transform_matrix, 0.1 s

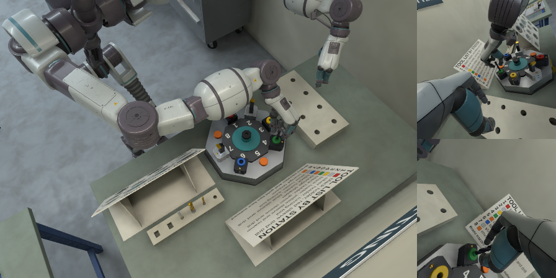R 798 246 171, 6 -26 -96, 100 3 6, 13, tips 22 34 153, 23 79 155, 9 55 83. L 773 507 233, 1 -1 -100, -50 86 -1, 24, tips 22 -27 153, 22 -89 155, 8 -54 92. Base. Camera 1031 -276 1164, -37 28 -89, 71 70 -7
right matrix: -0.012 0.998 0.062 0.798 0.964 0.028 -0.263 0.246 -0.264 0.056 -0.963 0.171; gripper: 0.013; thumb: 0.022 0.034 0.153; index: 0.023 0.079 0.155; middle: 0.009 0.055 0.083
left matrix: -0.864 -0.503 0.006 0.773 -0.503 0.864 -0.006 0.507 -0.002 -0.009 -1.000 0.233; gripper: 0.024; thumb: 0.022 -0.027 0.153; index: 0.022 -0.089 0.155; middle: 0.008 -0.054 0.092
base: 0.000 0.000 0.000

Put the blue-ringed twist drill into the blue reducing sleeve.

right gripper: 0.012; thumb: 0.021 0.035 0.153; index: 0.023 0.080 0.155; middle: 0.009 0.055 0.088
left index: 0.023 -0.089 0.155; middle: 0.008 -0.054 0.093
